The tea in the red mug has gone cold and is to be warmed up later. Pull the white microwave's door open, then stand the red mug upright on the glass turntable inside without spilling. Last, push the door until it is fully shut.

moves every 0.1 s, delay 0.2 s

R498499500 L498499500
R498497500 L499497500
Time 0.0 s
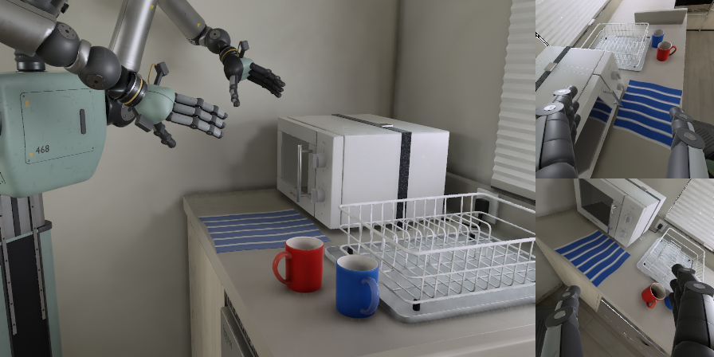C513 R461533508562557553577466447126t500425645i523574647m500574647r477574647e355459436 L495521613553565446418523447126t500576645i523426647m500426647r477426647e422442596

R499493500e501494500 L499492500e501494499
R499486500e502487500 L498486500e501486500
R498481500e501481499 L498481500e501481500
R498476500e499479500 L498475500e500479499
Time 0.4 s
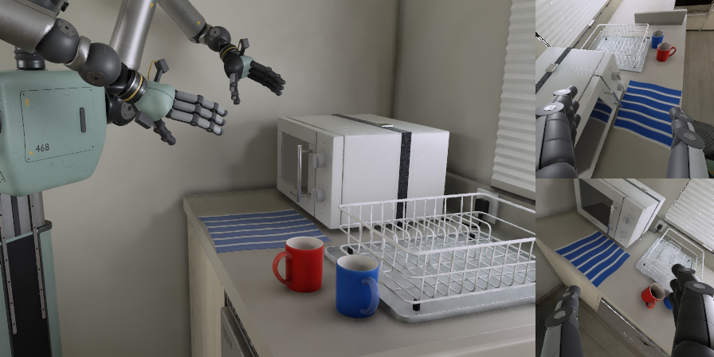C513 R461530508562557553577466447126t500425645i523574647m500574647r477574647e355456436 L495518613553565446418523447126t500576645i523426647m500426647r477426647e422440596

R498474500e499479500 L498473500e499479498
R498477499e500480500 L498477499e500480499
R499479499e501480500 L499480499e501480500
R499480500e502480500 L499480500e501480500
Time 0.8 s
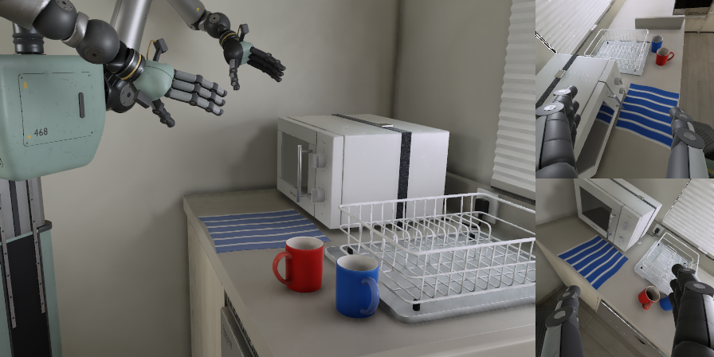C513 R461520508562557553577466447126t500425645i523574647m500574647r477574647e354447436 L494507613553565446418523447126t500576645i523426647m500426647r477426647e421430595

R499480500e502481500 L499479500e501480500
R499479500e501480500 L498479500e501480500
R498479500e501481500 L498479500e501480500
R498479500e501481499 L498479500e501481500
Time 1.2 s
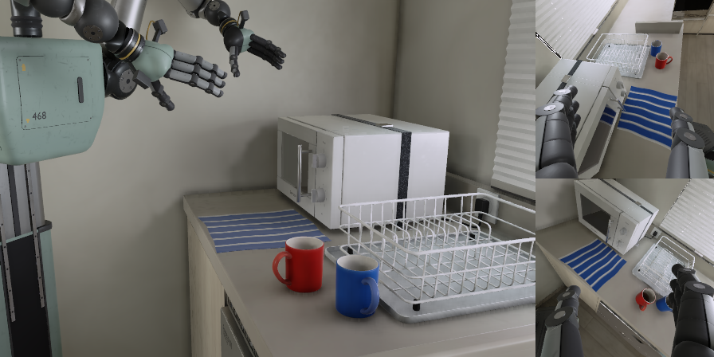C513 R461511508562557553577466447126t500425645i523574647m500574647r477574647e354438437 L495499613553565446418523447126t500576645i523426647m500426647r477426647e421421596

R498479500e501480500 L498479500e501480499
R498480500e502480500 L498480500e502480499
R499479500e502480500 L499479500e501480500
R499481500e502481499 L499481500e502480500
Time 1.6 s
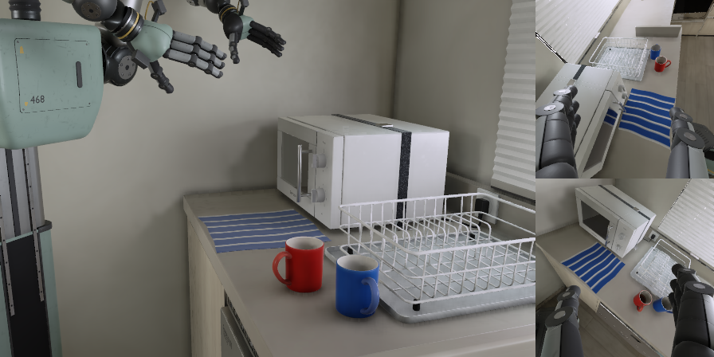C513 R461502508562557553577466447126t500425645i523574647m500574647r477574647e354429437 L495490613553565446418523447126t500576645i523426647m500426647r477426647e421412595

R498486500e505482499 L498486500e504482500
R498492500e504489499 L498492500e503488500
Re502497500
hold
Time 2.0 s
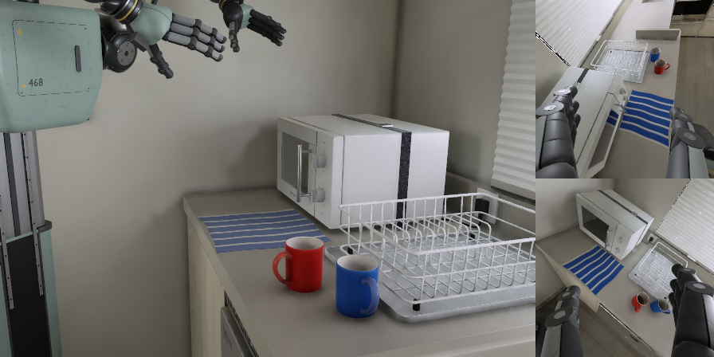C513 R461496508562557553577466447126t500425645i523574647m500574647r477574647e355421436 L494484613553565446418523447126t500576645i523426647m500426647r477426647e422405596

hold
hold
hold
L502502501499497500500t500496500i500504500m500504500r500504500
L507506503499494500500t500492500i500508500m500508500r500508500e499499503
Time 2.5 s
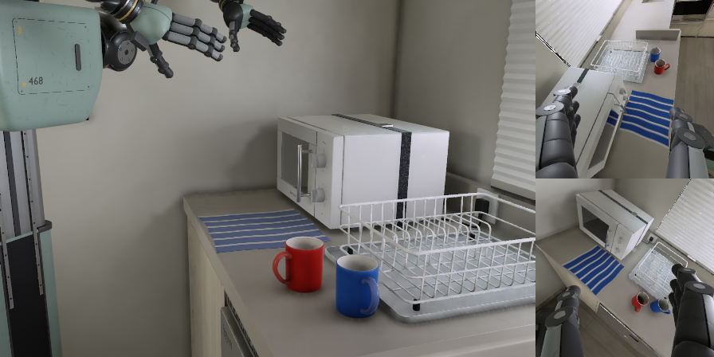C513 R461496508562557553577466447126t500425645i523574647m500574647r477574647e355421436 L495484613553565446418523447126t500576645i523426647m500426647r477426647e422405596

L512512506498490501500t500490500i500510500m500510500r500510500e498499505
L517517509497486501500t500490500i500510500m500510500r500510500e506502502
L520521511497483501500t500491500i500510500m500510500r500510500
L521522512497482500500t500492500i500510500m500510500r500510500e524509492
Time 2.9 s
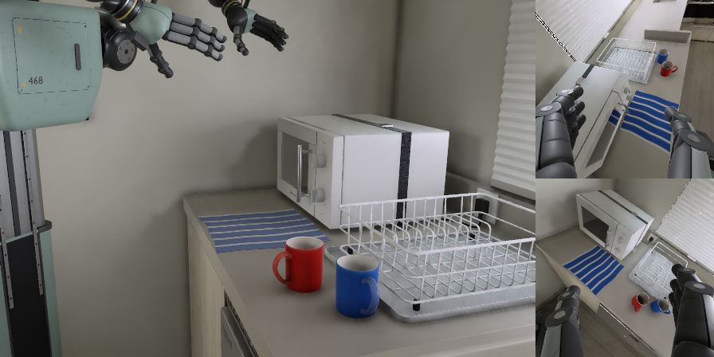C513 R461496508562557553577466447126t500425645i523574647m500574647r477574647e355421436 L500489616560564452427520435111t500566645i523437647m500437647r477437647e423405597

L522523512497482500500t500494500i500511500m500511500r500511500e527511491
L522523512497482499500t500494500i500511500m500511500r500511500
L522522513498482498500t500493500i500511500m500511500r500511500
L521522514498481498500t500492499i500511500m500511500r500511500
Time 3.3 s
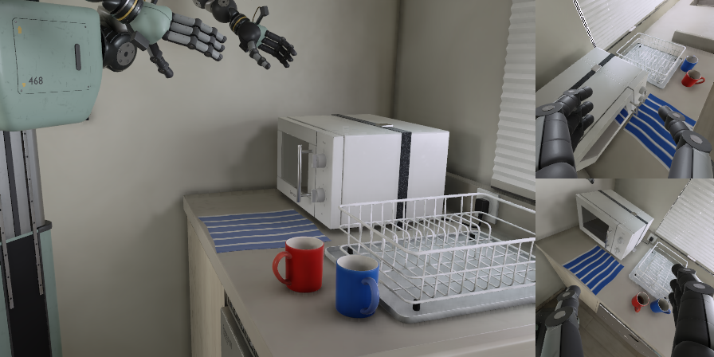C513 R461496508562557553577466447126t500425645i523574647m500574647r477574647e355421436 L511500621571562467447516417090t500558646i523450647m500450647r477450647e433409595

L522523514498481497500t500491499i500511500m500511500r500511500
L522522514499482496500t500491500i500505500m500505500r500505500
L523522515499482495500t500490500i500504500m500504500r500504500e523516491
L524523516499483494500t500490500
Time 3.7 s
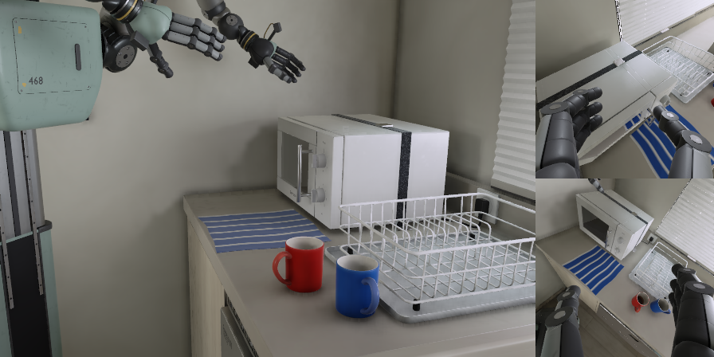C513 R461496509562557553577466447126t500425645i523574647m500574647r477574647e355421436 L522510628580559486472515405070t500549645i523462647m500462647r477462647e444415591

L524525518500483493500t500499500
L524525520500483491500t500488499i500509499m500509499r500509499
L523524520500485490500t500498500i500501500m500501500r500501500e528527496
L520522518501488489500t500498500i500501500m500501500r500501500e524526501
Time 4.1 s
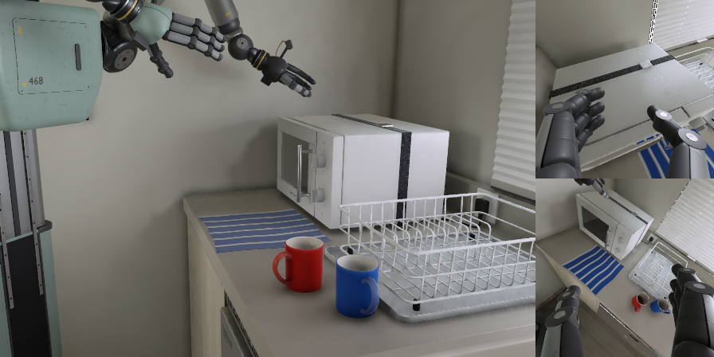C513 R461496508562557553577466447126t500425645i523574647m500574647r477574647e355421436 L533522637587549507499516401059t500541645i523465647m500465647r477465647e456425588

L515516514501492490500t500499500i500497500m500497500r500497500
L508509508501495493500t500499500
L502503503
L499499500500499499500
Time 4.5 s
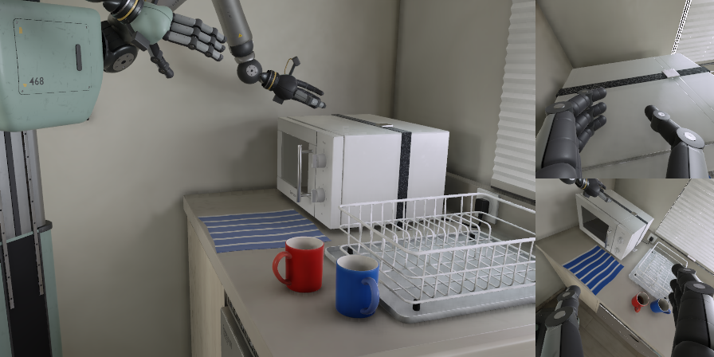C513 R462496509562557553577466447126t500425645i523574647m500574647r477574647e355421436 L541529643591537518513515402055t500538645i523465647m500465647r477465647e464434589

hold
L498499500
hold
Le508513480
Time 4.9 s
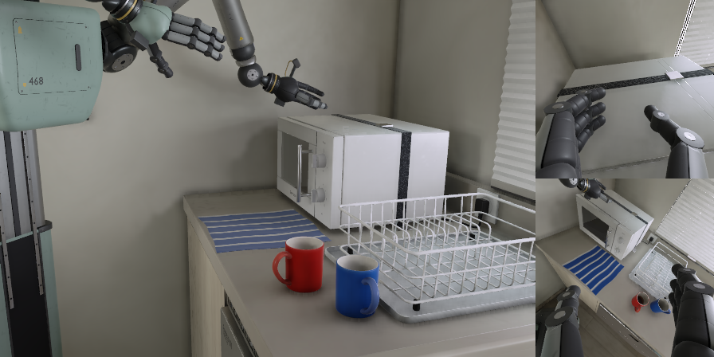C513 R461496508562557553577466447126t500425645i523574647m500574647r477574647e355421436 L541529643591537519514515402056t500538645i523464647m500464647r477464647e464434589

Le514526461
L499498499e514534456
Le511536459
Le510540462
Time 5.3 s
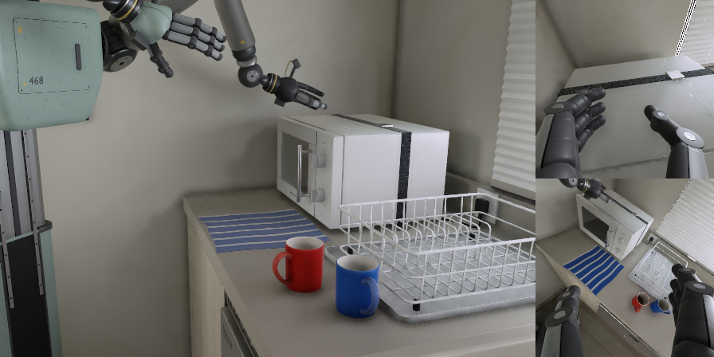C513 R461496509562557553577466447126t500425645i523574647m500574647r477574647e355421436 L541530643591537519514515402056t500538645i523464647m500464647r477464647e468443577

L497498501e508543465
Le505544469
Le502544472
L499498501501500499500e500546475
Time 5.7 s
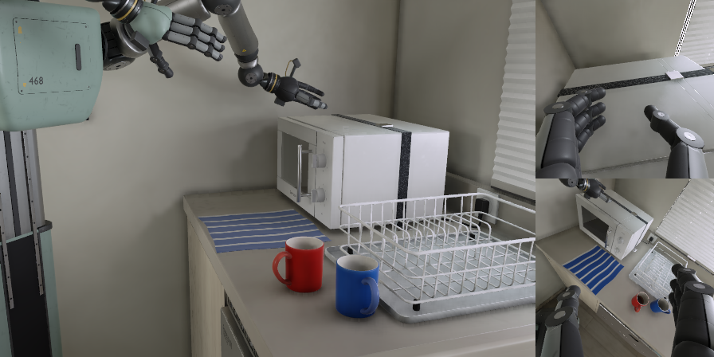C513 R461496508562557553577466447126t500425645i523574647m500574647r477574647e355421436 L541530643591537519514515402056t500538645i523464647m500464647r477464647e472462562

Le499560472
Le496556479
Le496544486
L498498500e494545488
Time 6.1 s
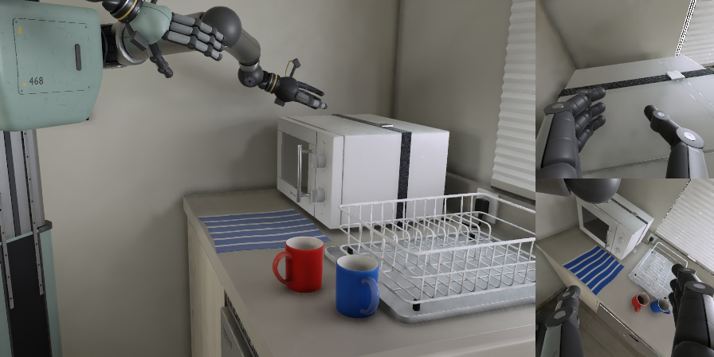C513 R461496508562557553577466447126t500425645i523574647m500574647r477574647e355421436 L541530643591537519514515402056t500538645i523464647m500464647r477464647e472483553

Le492543492
L498498501500499499500e489542493
Le488539496
Le488538499
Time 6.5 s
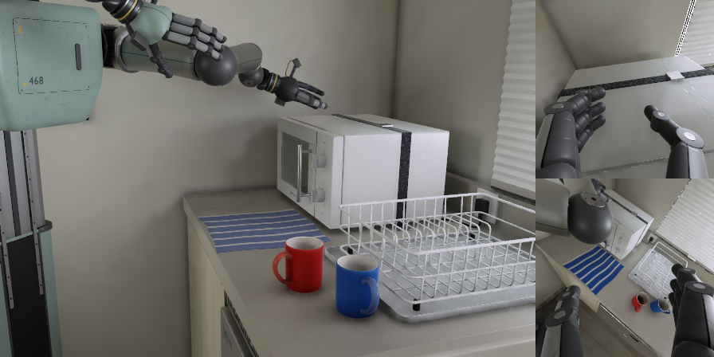C513 R461496508562557553577466447126t500425645i523574647m500574647r477574647e355421436 L541530643591537519514515402056t500538645i523464647m500464647r477464647e468504550

L498497501e489535501
Le489532502
Le489529503
Le488528503
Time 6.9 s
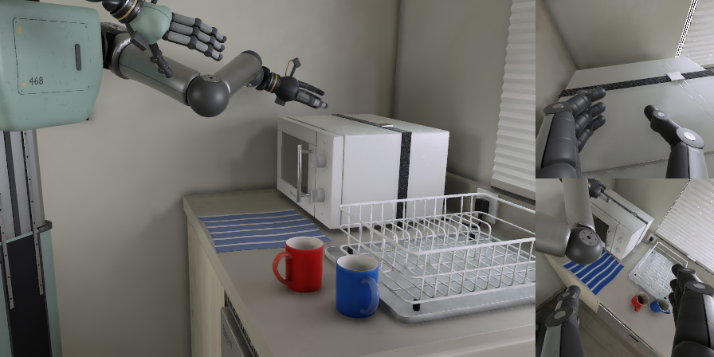C513 R461496508562557553577466447126t500425645i523574647m500574647r477574647e355421436 L541530643591537519514515402056t500538645i523464647m500464647r477464647e463521551

L499498500500500499500e490519502
Le495508499
hold
hold
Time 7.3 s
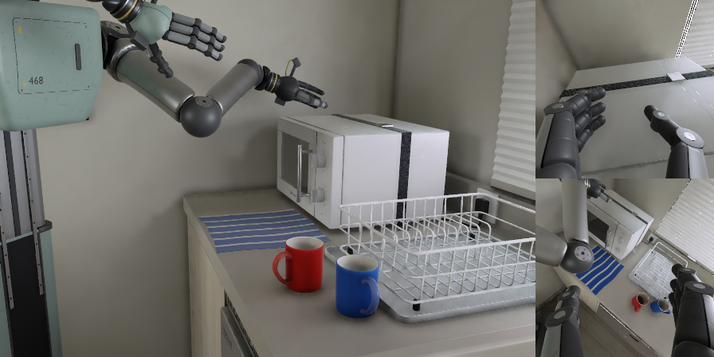C513 R461496508562557553577466447126t500425645i523574647m500574647r477574647e355421436 L541530643591537519514515402056t500538645i523464647m500464647r477464647e459530553

L493498495499501501500
L486498490498501502500
L482499483497501503500e475548524
L481499477496500503500e468557538
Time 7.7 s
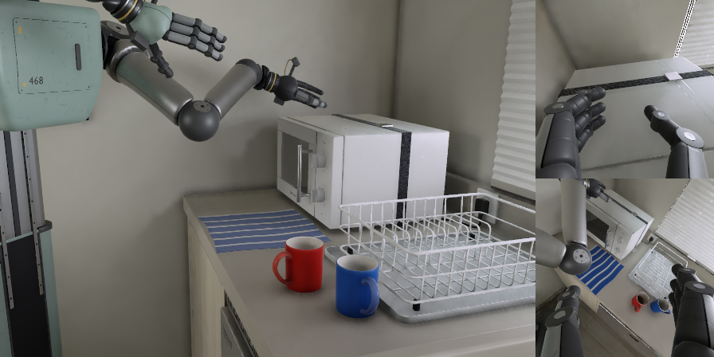C513 R461496508562557553577466447126t500425645i523574647m500574647r477574647e355421436 L538529641590539518514514402056t500538645i523464647m500464647r477464647e456536555

L479501474497500503500e465555547
L478502472e461548551
L477503473499500500500e458541562
L476507469499500500500e453535569
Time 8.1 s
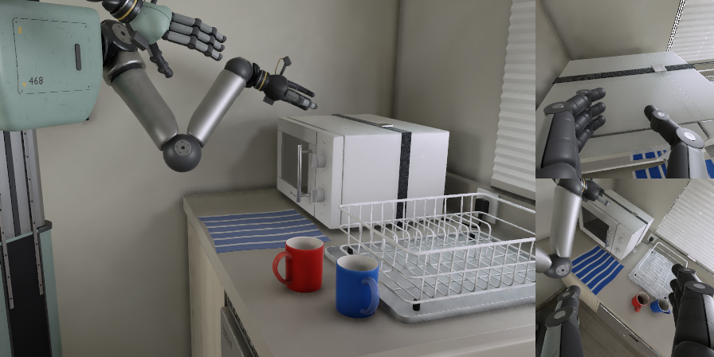C513 R461496508562557553577466447126t500425645i523574647m500574647r477574647e355421436 L529530630589543517514511401056t500538645i523464647m500464647r477464647e440560575

L475513466e449523573
L479514470499501500500e460509569
L485512479499501501500e479499552
L491509486e494494536
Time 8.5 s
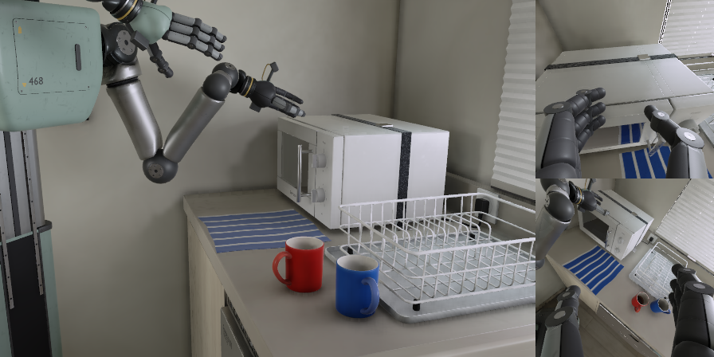C513 R461496508562557553577466447126t500425645i523574647m500574647r477574647e355421436 L520536617588544517514510401056t500538645i523464647m500464647r477464647e420571607

L494508489e500498510
L494509490500500501500e499508458
L492509489500499501500e493511436
L490511485e483507450
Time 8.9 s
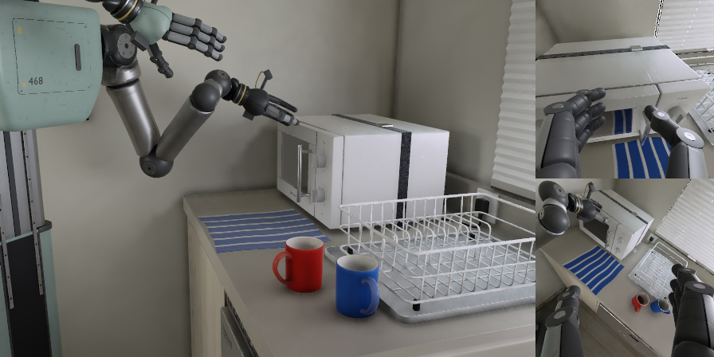C513 R461496509562558553577466447126t500425645i523574647m500574647r477574647e355421436 L517541612588545516514509401056t500538645i523464647m500464647r477464647e418571607

L484519480500497501500e465507452
L479528475498495501500e451504449
L478529474495494501500e450501465
L482529478493493500500e461500493
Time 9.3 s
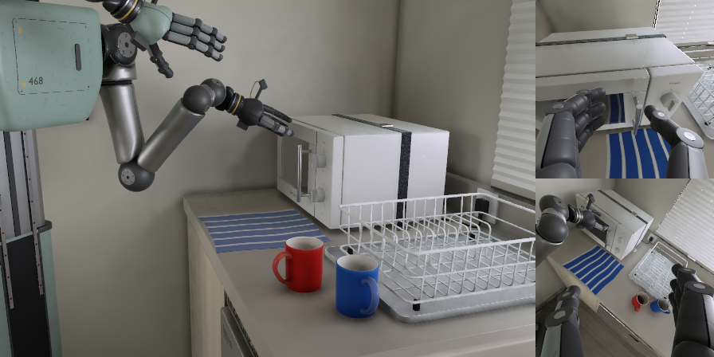C513 R461496508562557553577466447126t500425645i523574647m500574647r477574647e355421436 L510550603586547520518508402056t500538645i523464647m500464647r477464647e403574584

L495529485494492500500e476501510
L509529493496492500500e492501510
L520524501497493499500e507501507
L525517506499494499500e517502505
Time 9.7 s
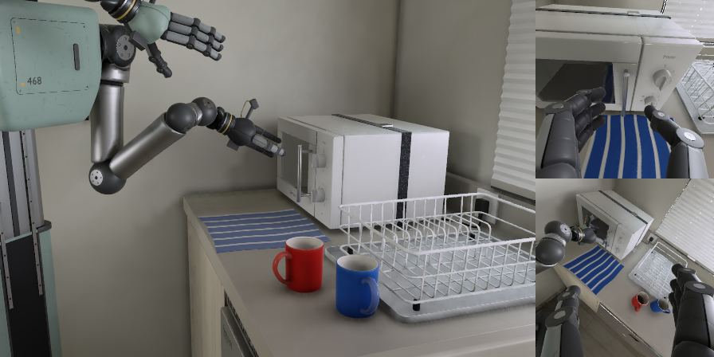C513 R461496508562557553577466447126t500425645i523574647m500574647r477574647e355421436 L507563596583549526530501405056t500538645i523464647m500464647r477464647e391574584

L523510507500496500500
L515505506501497500500
L506501504
L500499502
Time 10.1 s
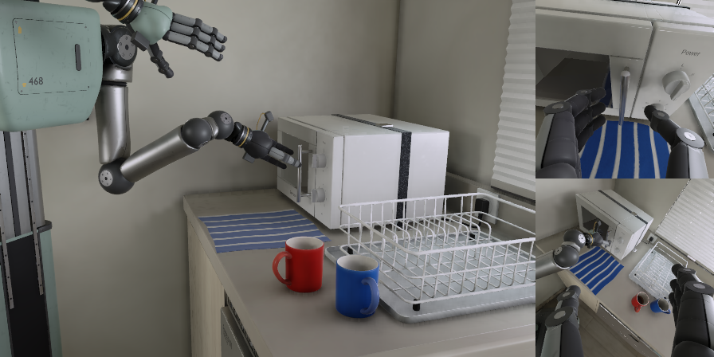C513 R461496508562557553577466447126t500425645i523574647m500574647r477574647e355421436 L517569598581549532537500407056t500538645i523464647m500464647r477464647e398575585

hold
hold
hold
L501501501
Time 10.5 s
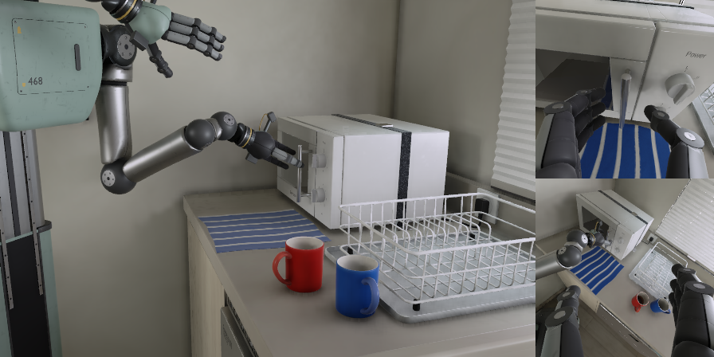C513 R461496508562557553577466447126t500425645i523574647m500574647r477574647e355421436 L517568599581549533537500407056t500538645i523464647m500464647r477464647e399575586

L505505503t500496500i500504500m500504500r500504500
L509510505500498500500t500492500i500507500m500507500r500507500
L511513506t500489500i500510500m500510500r500510500
L511513506500498499500t500488500i500511500m500511500r500511500
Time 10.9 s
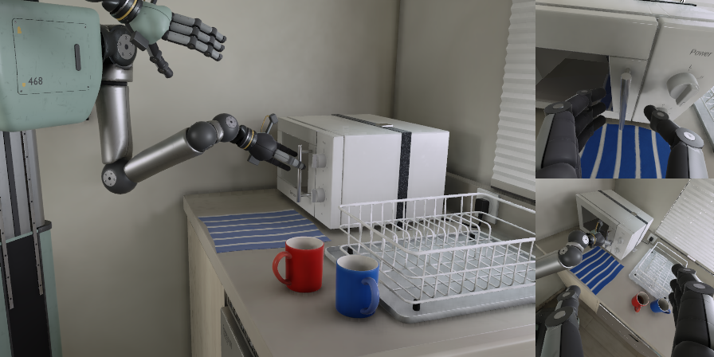C513 R461496508562557553577466447126t500425645i523574647m500574647r477574647e355421436 L520571600580549534538501408050t500535645i523467647m500467647r477467647e400575587

L506508504t500496499i500502500m500502500r500502500
L501502502t500486495i500507498m500507498r500507498
Lt500497500i500502500m500502500r500502500
Lt500497500i500504500m500504500r500504500
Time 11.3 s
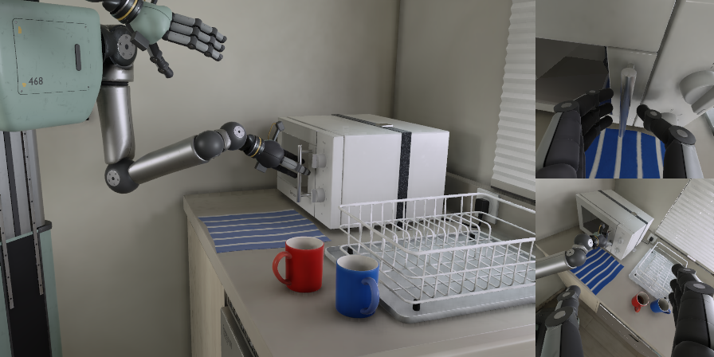C513 R461496508562557553577466447126t500425645i523574647m500574647r477574647e355421436 L523575602580548535540500408032t500525644i523475646m500475646r477475646e400575588

Lt500497500i500502500m500502500r500502500
Lt500483494i500509498m500509498r500509498
Lt500500501i500501500m500501500r500501500
L499498500t500495499i500504500m500504500r500504500
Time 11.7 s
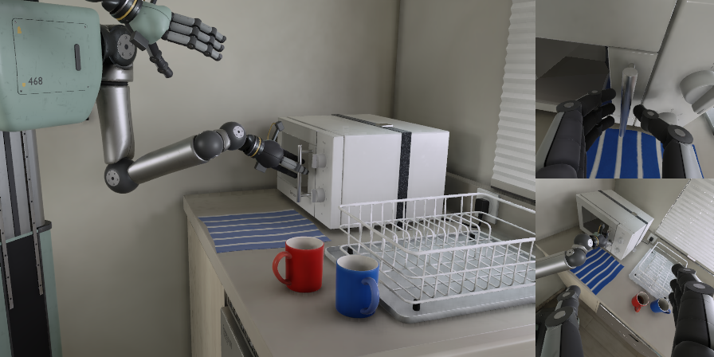C513 R461496508562557553577466447126t500425645i523574647m500574647r477574647e355421436 L523575602580548535540500408019t500517643i523480646m500480646r477480646e400575588

Lt500509503i500497501m500497501r500497501
Lt500506502i500498501m500498501r500498501
L498499501
hold
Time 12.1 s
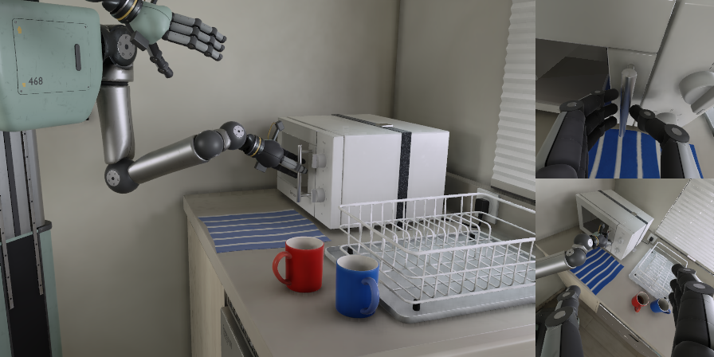C513 R461496508562557553577466447126t500425645i523574647m500574647r477574647e355421436 L523575602580548535540501408020t500519644i523481646m500481646r477481646e400575588

Lt500497500i500503500m500503500r500503500
Lt500496500i500505500m500505500r500505500
Lt500496500
Lt500496500i500505500m500505500r500505500
Lt500496500i500505500m500505500r500505500
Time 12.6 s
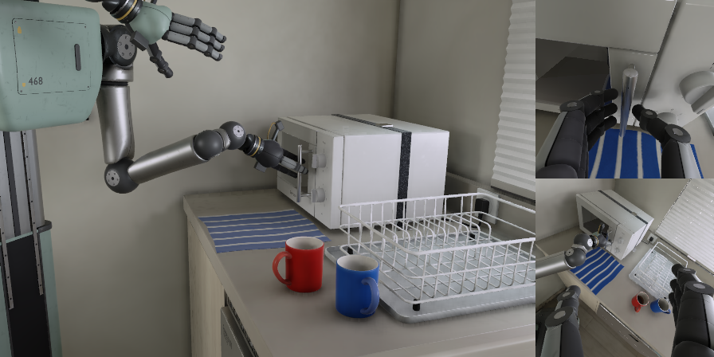C513 R461496508562557553577466447126t500425645i523574647m500574647r477574647e355421436 L523575602580548535540500408017t500518645i523483647m500483647r477483647e400575588

Lt500496500i500505500m500505500r500505500
Lt500496500i500505500m500505500r500505500
Lt500496500i500505500m500505500r500500499
Lt500501500i500505500m500505500r500500499
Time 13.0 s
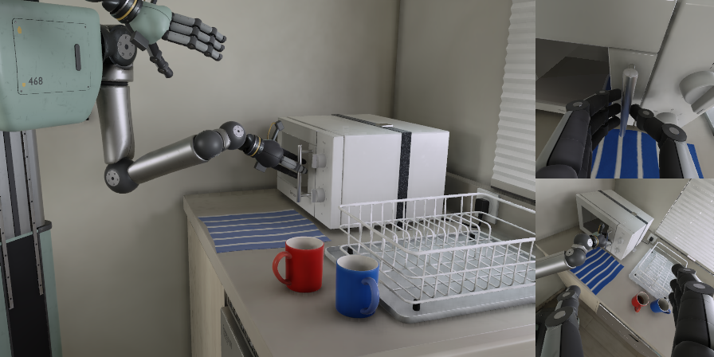C513 R461496508562557553577466447126t500425645i523574647m500574647r477574647e355421436 L523575602580548535540500408008t500514645i523489647m500489647r477488647e400575588

Lt500499500i500502500m500501500r500502500
Lt500488495i500505497m500506497r500509497
Lt500477488i500510495m500512494r500514495
Lt500470481i500514492m500517491r500519491
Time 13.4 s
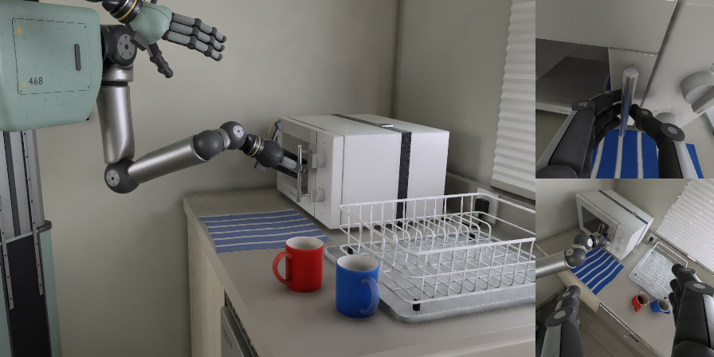C513 R461496508562557553577466447126t500425645i523574647m500574647r477574647e355421436 L523575602580548535540501408004t500513645i523493647m500491647r477488647e400575588

Lt500472482
L494499500499499500500t500473483i500506497m500517492r500520491
L488499499499497500500i500503499r500521491
L478499497499496499500
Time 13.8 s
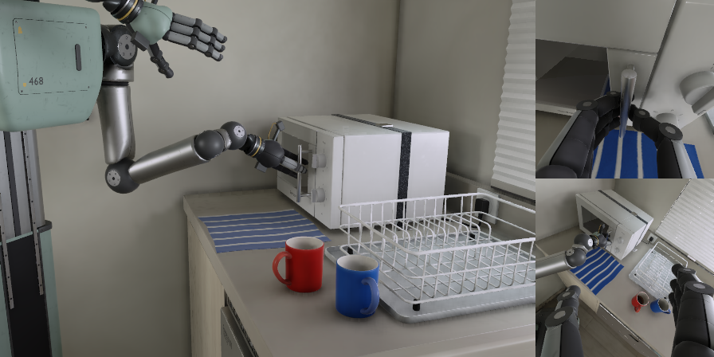C513 R462496508562557553577466447126t500425645i523574647m500574647r477574647e355421436 L523575602580549535540501408000t500509643i523504640m500494646r477489646e401575588

L466499496499495499500t500472482i500504498m500516492r500519492
R494498499 L460499497e473499496
L464498496500501500500t500480487i500502500r500515493
R500500499 L467499498500504500500i500500501m500519491
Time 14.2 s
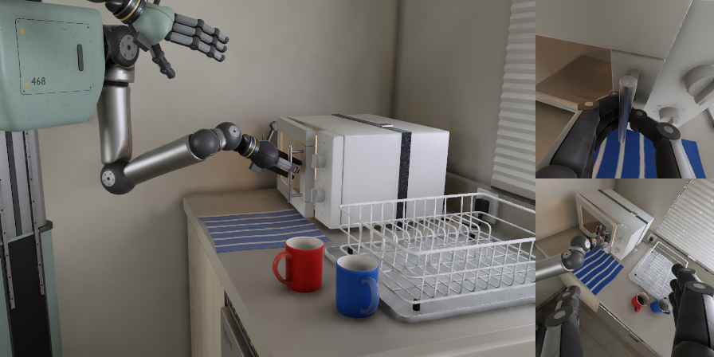C513 R461496509562557553578466447126t500425645i523574647m500574647r477574647e355421436 L514575602578549540545500411000t500502640i523507639m500492647r477493645e392575585

L468499499499505499500i500499502r500516492
L467500500499504500500t500481487m500520491r500517491
L467500502499504500500i500497503r500518491
R497499499 L470500502499504500500
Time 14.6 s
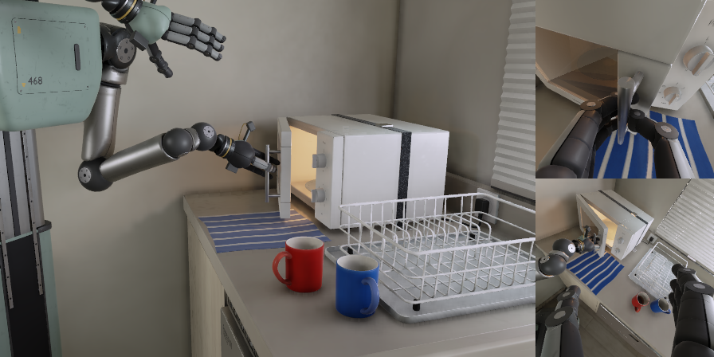C513 R461496509562557553577466447126t500425645i523574647m500574647r477574647e355421436 L500575602580548536541501409000t500501640i523510638m500491647r477493646e375573592

L476500501499504501500t500481487
L485500499r500519490
Li500495504
Lt500481487r500520489
